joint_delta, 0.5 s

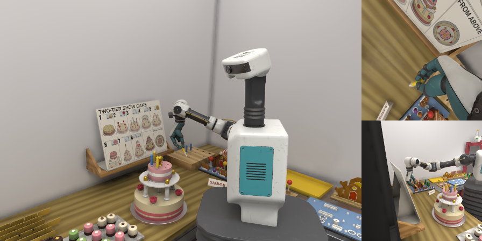R joints 24 72 92 73 -108 21, 370 -567 180, -54 21 -82, 78 -25 -58, 1, tips 15 40 124, 24 54 125, 5 59 125, -10 43 56, -22 42 51. Torso joints 305. Base. Camera 69 837 691, 21 -95 -25, -97 -23 4

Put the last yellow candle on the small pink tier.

R545480592589485412499t500511496i499495498m500492496r500499500l500500500 B500500500
